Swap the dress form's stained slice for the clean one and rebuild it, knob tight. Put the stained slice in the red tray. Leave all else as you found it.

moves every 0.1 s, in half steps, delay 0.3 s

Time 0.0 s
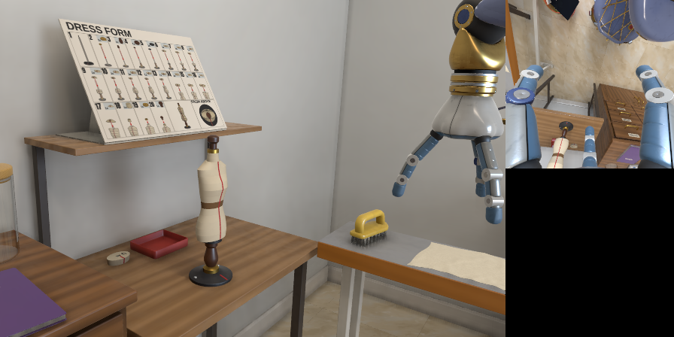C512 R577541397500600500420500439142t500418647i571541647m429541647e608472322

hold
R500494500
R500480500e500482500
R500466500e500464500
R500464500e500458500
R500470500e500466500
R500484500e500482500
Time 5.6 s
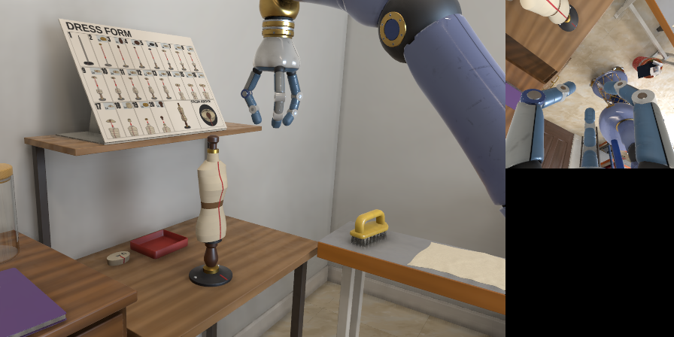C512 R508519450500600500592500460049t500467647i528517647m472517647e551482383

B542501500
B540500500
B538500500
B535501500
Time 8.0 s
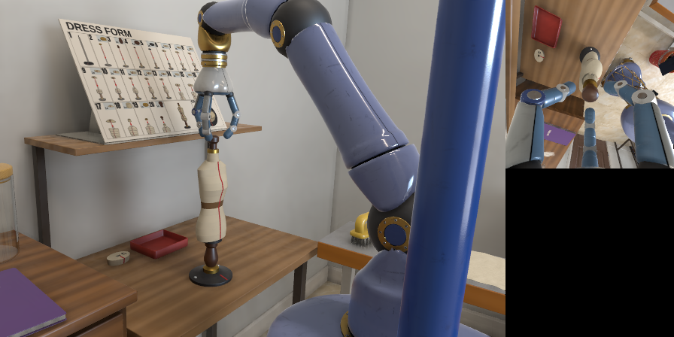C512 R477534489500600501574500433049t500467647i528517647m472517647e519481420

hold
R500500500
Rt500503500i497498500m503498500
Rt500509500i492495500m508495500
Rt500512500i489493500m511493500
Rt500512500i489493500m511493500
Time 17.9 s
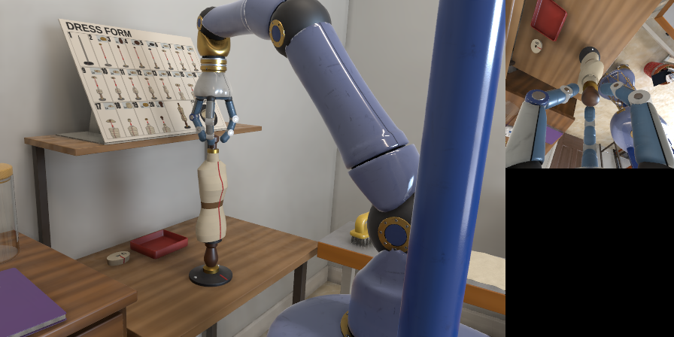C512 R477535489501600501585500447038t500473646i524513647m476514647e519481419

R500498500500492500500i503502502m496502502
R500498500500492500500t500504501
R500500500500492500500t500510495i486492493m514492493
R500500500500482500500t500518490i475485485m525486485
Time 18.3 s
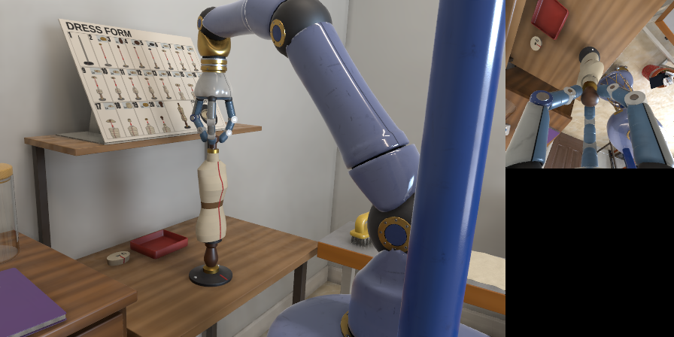C512 R477535489501600501588500452026t500479646i519511647m481511646e519481419

R500500498500466500500t500521487i471483481m528484482
R500498498500446500500t500519489i475485483m525486484
R500498500500424500500i476486484m524487485
R500498500500406500500t500520488i474485482m526486483
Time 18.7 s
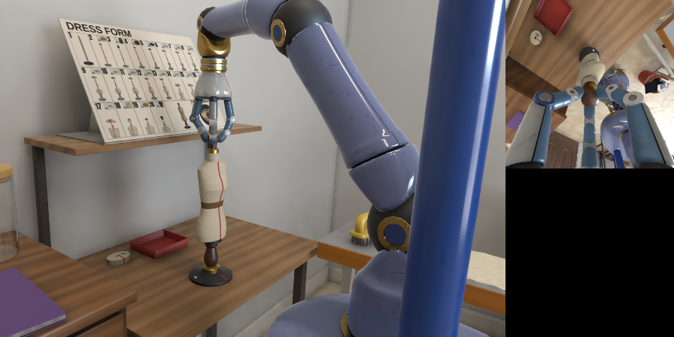C512 R477535489501600501593500463021t500482646i516509645m483509645e519481419

R500498500500396500500
R500498500500390500500
R500498500500388500500
R502498500498390500500i474484481m527485481
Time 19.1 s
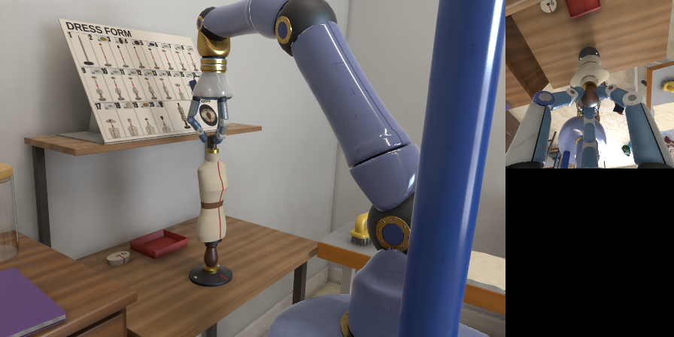C512 R477535489501600501597499524021t500482645i516509645m483509645e521480420

R500498500498388500500
R500496500500388500500
R500496500500388500500t500522487i473484480m529485480
R502496500498388500500t500523487i472483480
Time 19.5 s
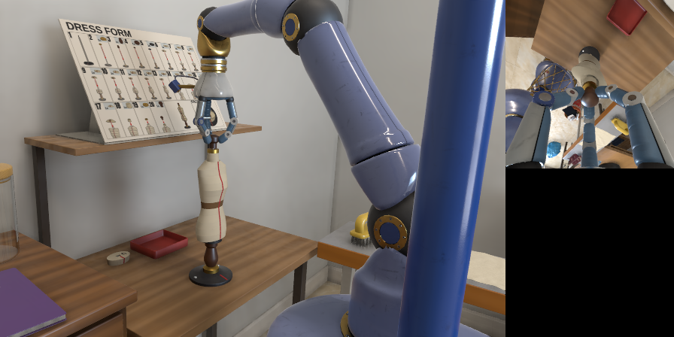C512 R477535489501600501555499583020t500482645i516509645m483509645e524480422

R502496500498390500500
R500496500500390500500
R500496500500388500500
R500496502500390500500
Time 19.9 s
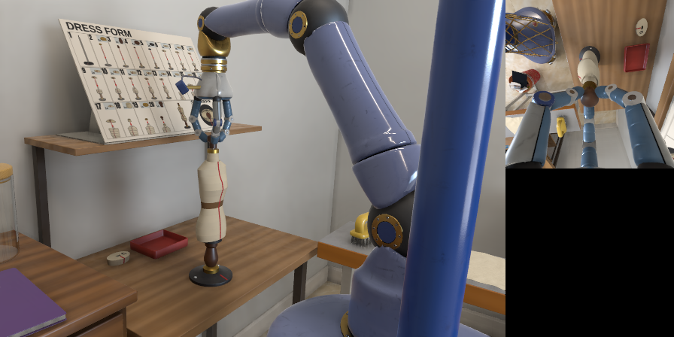C512 R477535488501600501462499593020t500482645i516508645m483508645e526479423

R500496502500388498500
R500496500500388498500
R500496500498388500500t500522487i473484480m527485481e516504515
R500496502500388500500
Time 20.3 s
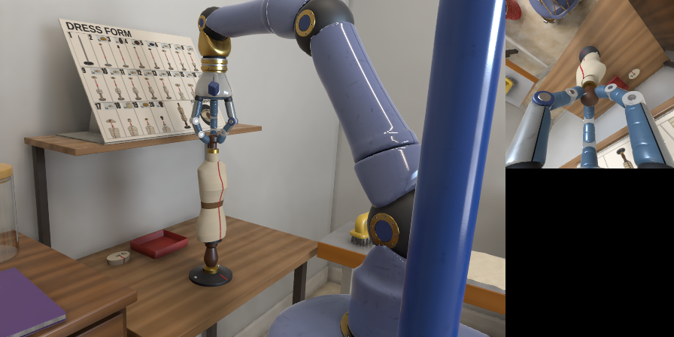C512 R477535488500600501405500532020t500482645i516508645m484508645e529479425

R500496502500390500500
R500496500500388498500
R500496500500390498500
R500496500500390500500
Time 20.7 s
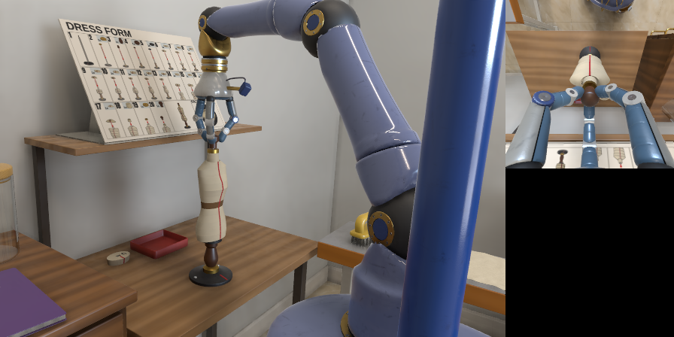C512 R477535488500600501409500458020t500482645i516508645m484508645e532480428

R500496502500396500500
R500496500500436500500
hold
hold
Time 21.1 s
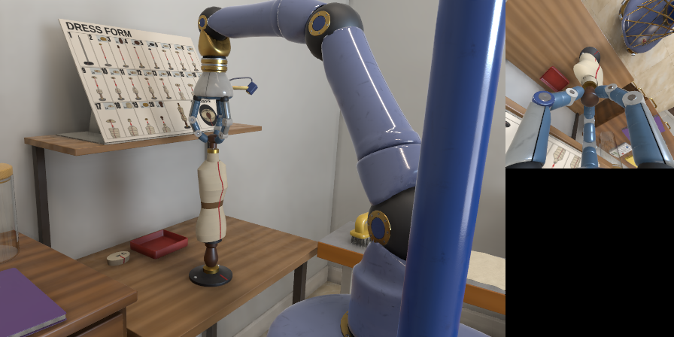C512 R477535488500600501482501402020t500482645i516508645m484508645e534481430

hold
R500496500502502500500t500511495i485491492m515491492
R500496500502506500500t500501500i499500500m501500500
R500496500500514500500t500499500i501500500m499500500
R500498500500524500500t500499500i501501500m499500500
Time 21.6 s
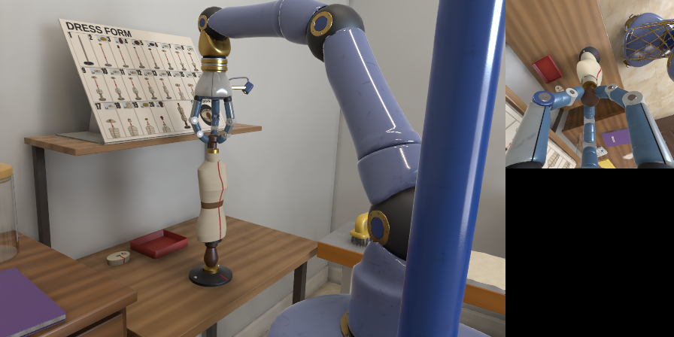C512 R477535488501600501501501400020t500482645i516508645m484508645e535481431

R500500500500542500500t500498499i501501499m498500499
R500500500500562500500t500497499m498501499
R500500500500584500500t500492500i506505500m494504500
R500498500500602500500t500493501i507506501m494504501
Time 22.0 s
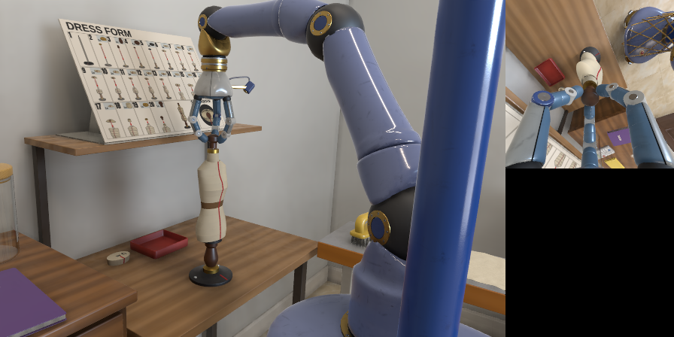C512 R477535489500600501490501401025t500480646i519509646m482510646e534481430

R500500500500610500500
R500500500500610500500t500498501i503502501m497502501
R500500500500612500500
R500500500500610500500t500499500
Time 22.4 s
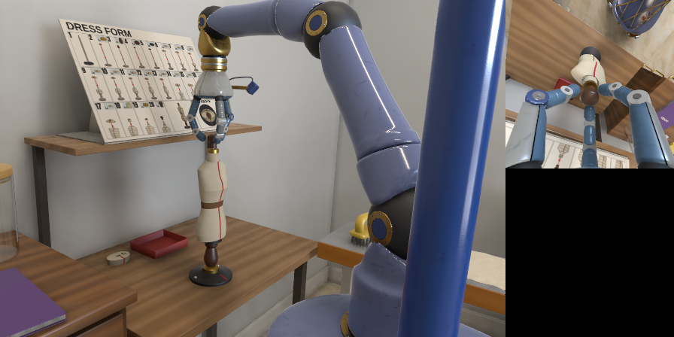C512 R477535489501600501433501426036t500473646i523513646m477512645e532480429

R500500500502612502500t500499500
R500500500502612502500
R500498498500612500500
R500500500500612500500
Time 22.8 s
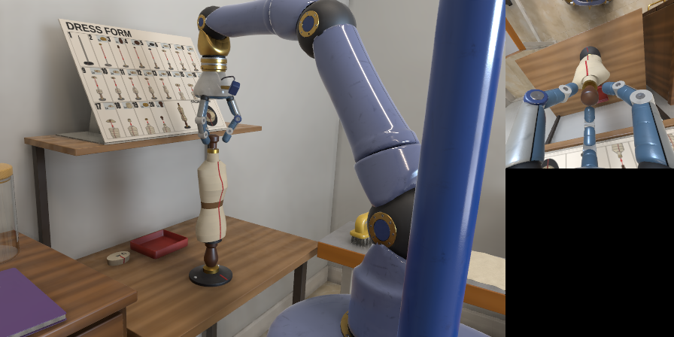C512 R477535489501600501400501502042t500471646i526515647m475514646e530480427

R500500500500612500500
R502498500500610502500
R500500500502610502500
R500500500502612500500
